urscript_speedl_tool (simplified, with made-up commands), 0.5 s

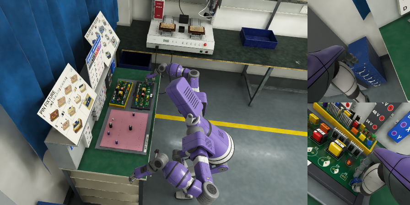R 44 1428 1558, -2 100 1, -100 -2 1, 10, tips 15 35 124, 23 60 125, 6 58 125, -10 43 56. L -7 1283 572, 0 100 0, 98 0 19, 96, tips 15 12 123, 21 -106 124, 4 -106 125, -13 -107 122. Base. Camera 1480, 4 73 68, 100 -6 0

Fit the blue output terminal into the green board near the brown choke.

right: speedl(in_tool([-0.001, 0.000, 0.008, 0.00, 0.00, 0.00]), a=5)
right: rq_move(255)
right: set_thumb([-0.004, 0.000, 0.001])
right: set_index([0.000, 0.000, 0.000])
right: set_middle([0.000, 0.000, 0.000])
right: set_ring([0.000, 0.000, 0.000])
left: speedl(in_tool([0.000, 0.000, 0.000, 0.00, 0.00, 0.00]), a=5)
left: rq_move(0)
left: set_thumb([0.000, 0.000, 0.000])
left: set_index([0.000, 0.000, 0.000])
left: set_middle([0.000, 0.000, 0.000])
left: set_ring([0.000, 0.000, 0.000])
set_base([0.000, 0.000, 0.000])
